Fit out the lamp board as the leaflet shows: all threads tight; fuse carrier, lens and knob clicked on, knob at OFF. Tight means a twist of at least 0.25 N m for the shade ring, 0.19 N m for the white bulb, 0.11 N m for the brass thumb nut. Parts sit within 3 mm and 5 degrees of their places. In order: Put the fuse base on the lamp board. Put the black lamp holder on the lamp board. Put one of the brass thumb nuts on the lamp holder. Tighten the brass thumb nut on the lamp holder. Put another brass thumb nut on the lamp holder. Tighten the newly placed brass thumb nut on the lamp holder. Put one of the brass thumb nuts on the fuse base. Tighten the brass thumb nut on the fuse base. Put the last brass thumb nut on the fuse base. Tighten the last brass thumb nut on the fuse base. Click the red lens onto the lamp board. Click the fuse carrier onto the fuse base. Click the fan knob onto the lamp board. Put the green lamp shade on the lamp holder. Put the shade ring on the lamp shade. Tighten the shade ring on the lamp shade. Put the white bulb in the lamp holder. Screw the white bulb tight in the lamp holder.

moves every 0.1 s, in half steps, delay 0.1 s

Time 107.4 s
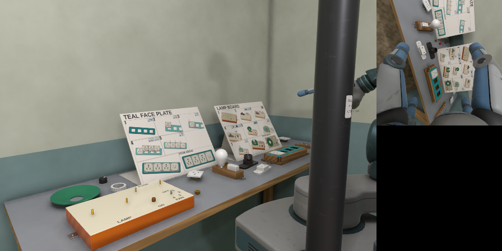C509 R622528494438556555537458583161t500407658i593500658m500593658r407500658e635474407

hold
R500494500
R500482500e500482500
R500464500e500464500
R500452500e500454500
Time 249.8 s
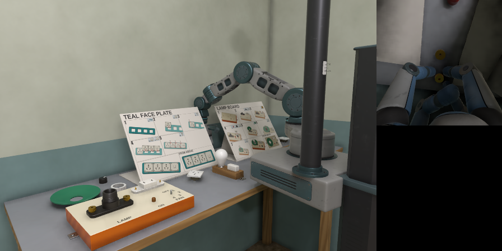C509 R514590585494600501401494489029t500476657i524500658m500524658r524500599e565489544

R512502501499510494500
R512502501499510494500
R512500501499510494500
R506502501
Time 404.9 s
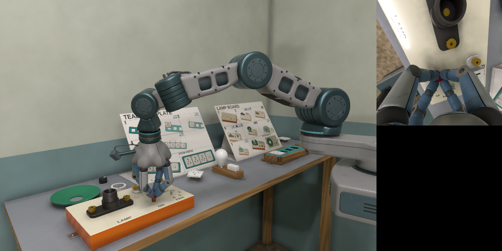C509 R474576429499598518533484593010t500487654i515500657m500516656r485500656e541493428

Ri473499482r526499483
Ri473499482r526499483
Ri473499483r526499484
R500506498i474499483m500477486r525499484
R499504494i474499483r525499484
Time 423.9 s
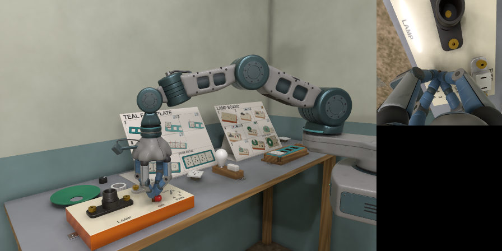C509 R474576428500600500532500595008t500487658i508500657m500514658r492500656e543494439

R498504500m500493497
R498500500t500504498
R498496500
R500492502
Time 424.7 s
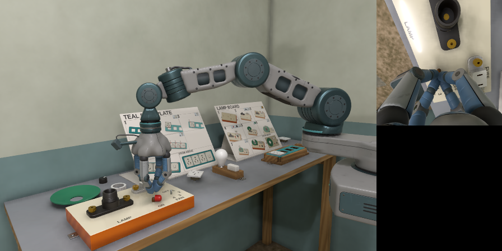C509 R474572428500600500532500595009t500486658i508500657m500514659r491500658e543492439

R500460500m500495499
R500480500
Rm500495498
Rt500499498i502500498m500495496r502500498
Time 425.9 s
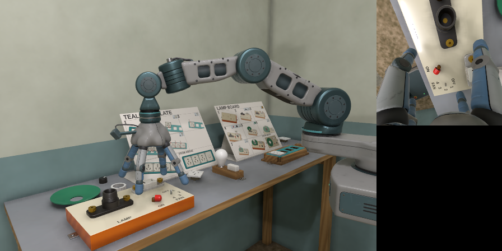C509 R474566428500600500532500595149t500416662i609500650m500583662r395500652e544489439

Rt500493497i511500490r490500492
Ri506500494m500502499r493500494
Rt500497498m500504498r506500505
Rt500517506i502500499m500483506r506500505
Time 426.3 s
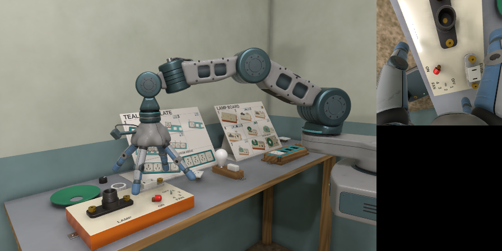C509 R474566428500600500532500595161t500405658i623500638m500594658r380500642e544489439

Rt500530508m500483506r515500510
Rt500531507i500500501m500483505r515500510
Rt500529503m500483504r516500509
Rt500523500m500482503r516500508
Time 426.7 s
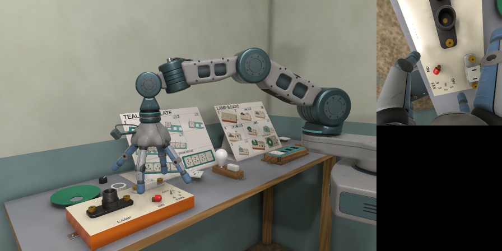C509 R474566428500600500532500595124t500435666i625500638m500578663r396500653e544489439

Rt500519498m500482502r516500507
Rt500514497m500482501r517500506
Rt500512496m500484500r517500506
Rt500511495m500486499r517500505
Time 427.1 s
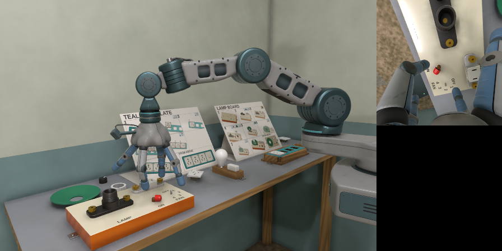C509 R474566428500600500532500595079t500459664i624500638m500557666r415500662e544489439

Rt500510495m500489499r518500504
Rm500491498r518500503
Rt500503498m500493498r518500502
Rm500494498r518500501
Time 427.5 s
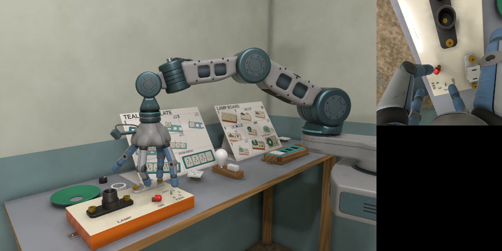C509 R474566428500600500532500595054t500471658i624500638m500543664r436500667e544489439

Rm500494498r518500500
Rm500494498r518500499
Rm500494498r518500498
Rm500495497r517500497
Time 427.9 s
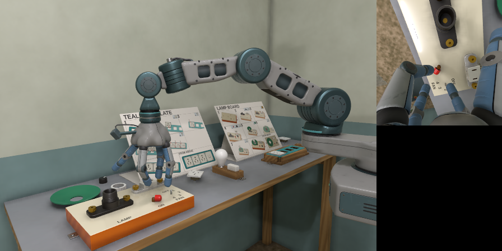C509 R474566428500600500532500595047t500472658i624500638m500537662r455500667e544489439

Rm500495497r517500496
Rm500496497r517500496
Rm500496498r517500495
Rr516500494
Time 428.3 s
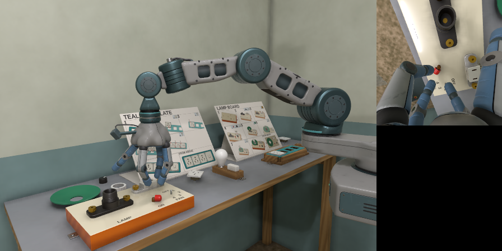C509 R474566428500600500532500595040t500472658i624500638m500530658r477500663e544489439

Rr516500493
Rr515500492
Rr515500492
Rr514500491
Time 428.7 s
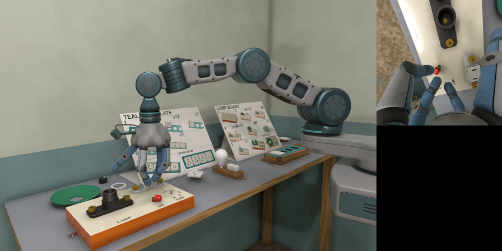C509 R474566428500600500532500595038t500472658i624500638m500529658r494500656e544489439

Rr514500490
Rr513500490
Rr510500491
Rr507500493
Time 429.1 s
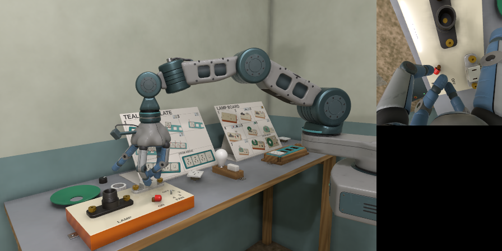C509 R474566428500600500532500595038t500472658i624500638m500528658r513500643e544489439

Rr504500494
R504502498501498508500r503500495
R510506497504496522500r502500495
R518508498507494531500r502500495e569472507
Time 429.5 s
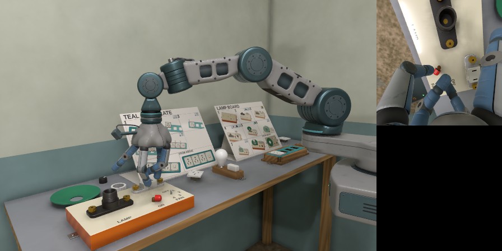C509 R474566428498600500532500595038t500472658i624500638m500528658r518500637e545488439

R520508500507492533500r502500495
R518510498507492533500r502500495
R518512496508494535500r502500495
R518510496508494535500r502500495
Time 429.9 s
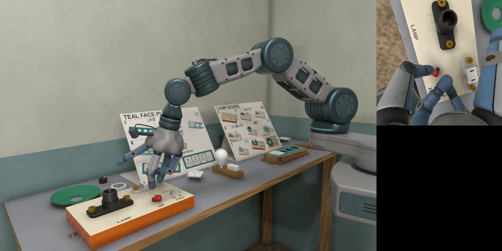C509 R477568428475597505526502596038t500472657i624500638m500528658r520500631e560483441

R518510498507492533500r502500495
R518512498507492533500r502500495
R518512498507492533500r501500495
R516510498508494535500r501500495
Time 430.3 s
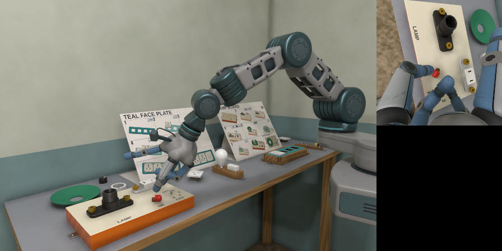C509 R480570428451587508521503598038t500472658i624500638m500528658r523500625e572479440

R516512498508494535500r501500495
R516514496507492533500r501500495
R516514496507492533500r501500495
R512510499507494527500r500500495
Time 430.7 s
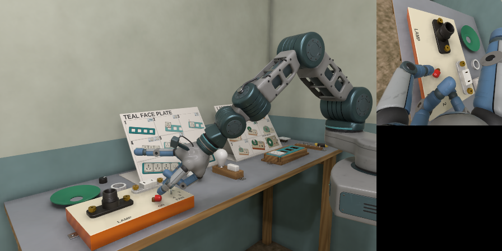C509 R483573427428569509514501599038t500472658i624500638m500528658r524500618e579480438

R506504499r500500495
Rr500500495
R500500500r500500494
Rr500500494
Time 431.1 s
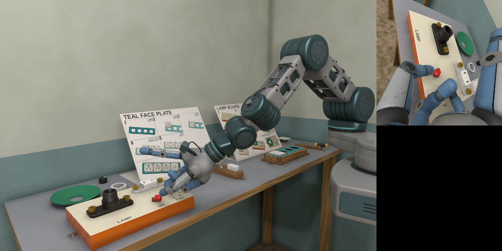C509 R484574427422562510512500599038t500472658i624500638m500528658r524500612e581482436

R494508501500496500500r500500494
R482522502500490500500r500500494
R476530502500490500500r500500494
R480528502r499500494
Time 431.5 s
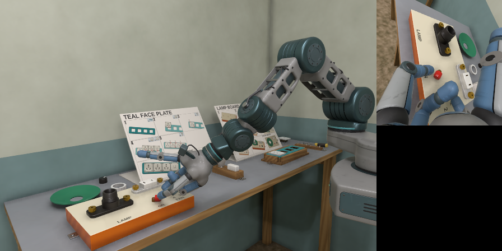C509 R482577427422562507508500600038t500471658i624500638m500528658r524500605e580483436

R486520501r499500495
R490514501
R492508501r500500498
hold
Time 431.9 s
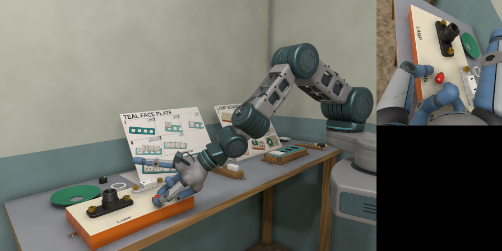C509 R479581427422562506507500600038t500471658i624500638m500528658r524500599e576487437

hold
hold
Rt500512500m500493501
hold
Rt500510500m500493501
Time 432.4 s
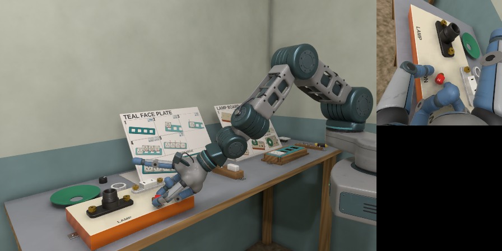C509 R478581427422562505507500600035t500474658i624500638m500527658r524500599e575488437

Rm500493501
Rm500493500
Rm500492499
Rm500488496
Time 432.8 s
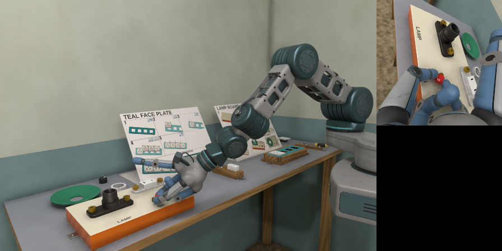C509 R478581427421562506507500600017t500484658i624500638m500520660r524500599e575487437

Rt500502499m500487494
Rt500503498m500490495
Rt500506497m500495496
R500500500t500508496m500498497
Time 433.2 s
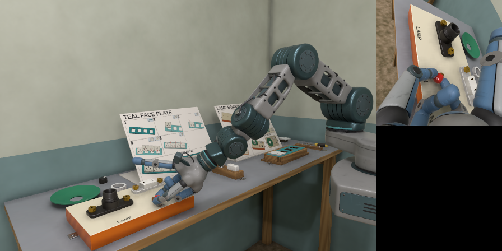C509 R478581427422562506507500600015t500482658i624500638m500515659r524500599e575488437

Rt500510496m500500498
Rt500510496
R504496502t500508498m500495497
R506494501
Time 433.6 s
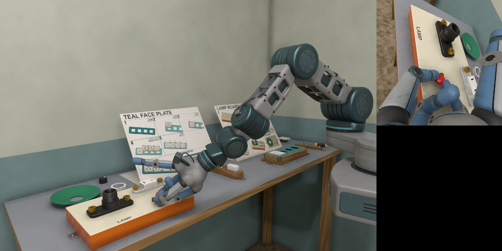C509 R478581427422562505507500600014t500487656i624500638m500521659r524500599e575487437

R506486499
R504480500500496498500
R500476502501482490500e511478533
R494476505500466482500
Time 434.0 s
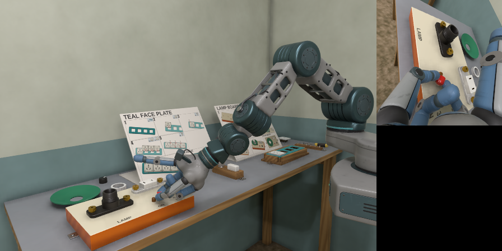C509 R480578427422562505506500600014t500489657i624500638m500522659r524500598e577485438

R493480507501452474500
R490484505505444469500
R490486505507440469500
R490486503511438471500
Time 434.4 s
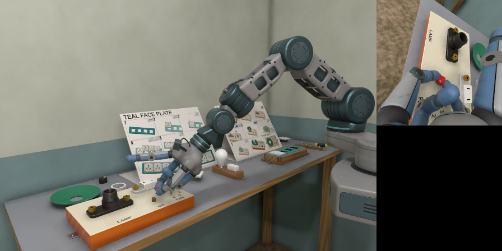C509 R479575428436575484475499597014t500489657i624500638m500522659r524500598e576480450

R490490503513440472500
R490492501517440472500
R490492501519440474500
R488494499524440477500
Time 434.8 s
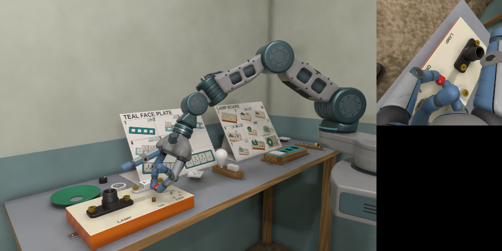C509 R478573428463588470436499577014t500489657i624500638m500522659r524500598e565483457

R490496499526440481500
R492498497528442483500e443536470
R491498495531444485500
R491500495535444488500
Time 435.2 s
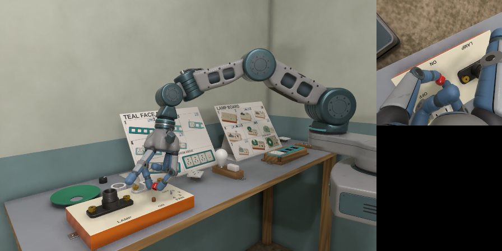C509 R477572428488597477409499542014t500489657i624500638m500522659r524500598e552489453

R493502493537444492500
R495502490538444496500
R497502490538444500500
R499504490539444504500
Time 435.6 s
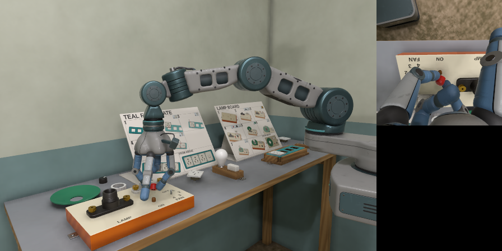C509 R475572428499600499400499502014t500489657i624500638m500522659r524500598e546495441

R503506492541446510500
R504506496544448514500
R506506495546450517500
R504506496546454521500
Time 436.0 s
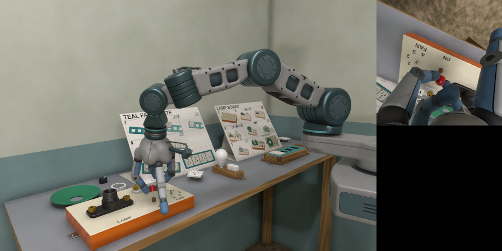C509 R475573427491597521406499467014t500489657i624500638m500522659r524500598e547491427

R504508496545470526500
R502510496539488524500
R499510494523496508500
R498508498507500491500
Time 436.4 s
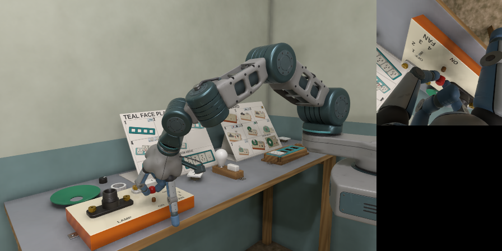C509 R475575427467582546418500442014t500489657i624500638m500522659r524500598e553490416

R498504502499502490500
R500502500500500496500
hold
hold
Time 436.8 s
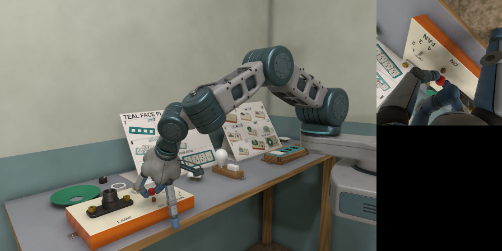C509 R474576427471583548418505443014t500489657i624500638m500522659r524500598e550491414

R504506504495500509500
R511510507491502515500
R511510509491502513500
R506510503
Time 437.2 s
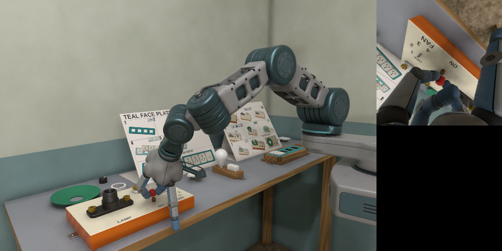C509 R475577427468582547418501442014t500489657i624500638m500522659r524500598e553491417

hold
hold
hold
hold
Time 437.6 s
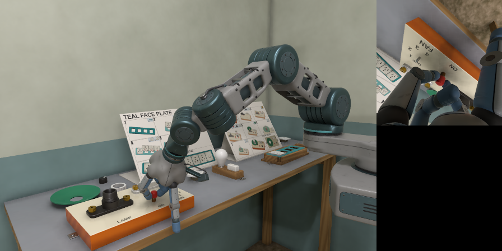C509 R476578428465582545418496443014t500489657i624500638m500522659r524500598e555490418

R500502500
R500504500
R500506500
R500506500
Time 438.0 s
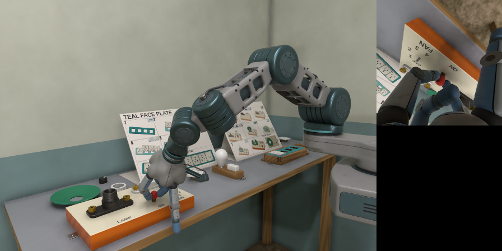C509 R476579428465582545418496443014t500489657i624500638m500522659r524500598e555491418

R500504500
R500504500
R500506500
R500506500
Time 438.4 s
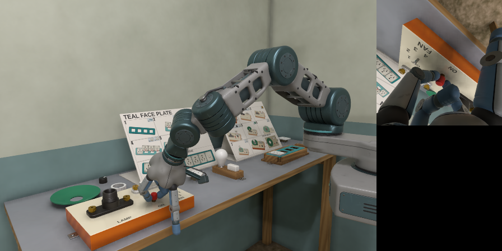C509 R476580428465582545418496443014t500489657i624500638m500522659r524500598e554491418

hold
R502500500
hold
hold
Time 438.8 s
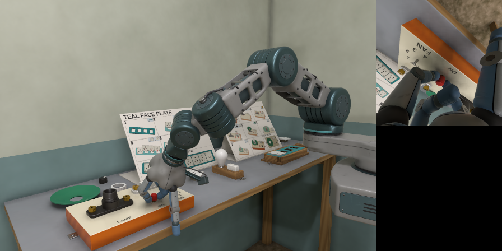C509 R476580428465582545418496443014t500489657i624500638m500522659r524500598e554491418

Rt500491498m500507499
hold
Rt500491498
Rt500487501m500508500
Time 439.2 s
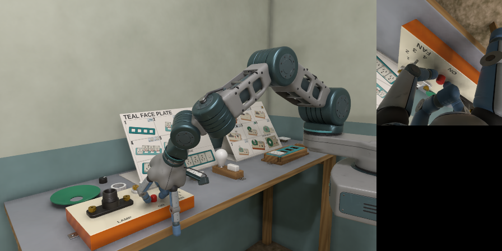C509 R476580428465582545418496443027t500482655i624500638m500527658r524500598e554491418

Rt500491503m500505500
hold
hold
Rt500499502
Rt500498502
